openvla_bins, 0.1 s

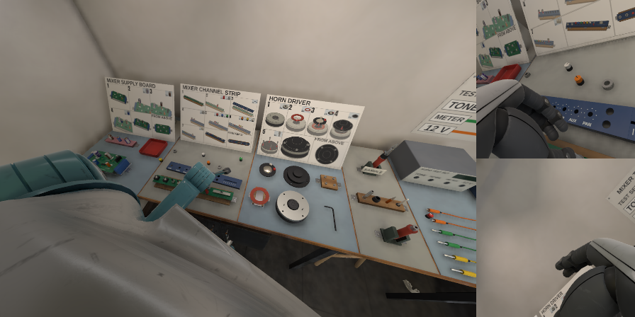R 478 61 201, -82 -50 29, 57 -64 51, 96, tips 15 -12 123, 21 106 124, 4 106 125. L -139 97 674, 10 59 80, 58 62 -53, 20, tips 15 -30 123, 24 -65 126, 6 -64 125. Base. Head 35 50. Camera 641, 0 -65 -76

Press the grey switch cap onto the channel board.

128 128 128 128 128 128 255 128 128 128 128 128 128 128 128 128 128 128 128 126 125 129 55 128 128 129 128 128 128 128 128 128 128 128 128 128 128
